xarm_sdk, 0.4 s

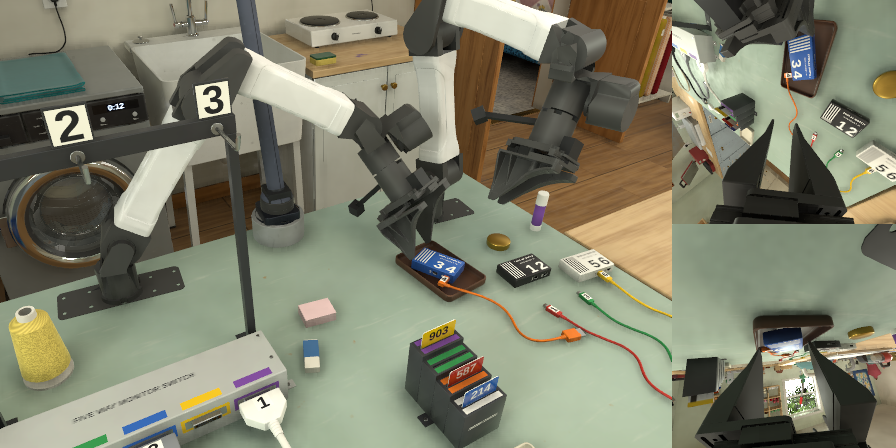R 191 194 40, 62 36 -70, -52 86 -2, 60. L 268 287 163, 23 -50 -83, -9 84 -53, 26. Camera 856 -271 607, -76 35 -55, 41 91 1
right.set_servo_cartesian([191.1, 194.3, 40.3, -178.1, 45.7, -147.6])
right.set_gripper_position(682)
left.set_servo_cartesian([267.6, 287.1, 163.0, -147.3, 8.7, -168.2])
left.set_gripper_position(293)

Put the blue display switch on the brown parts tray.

right.set_servo_cartesian([183.3, 173.9, 95.2, -179.0, 46.3, -148.3])
right.set_gripper_position(680)
left.set_servo_cartesian([267.6, 287.0, 162.9, -147.3, 8.7, -168.2])
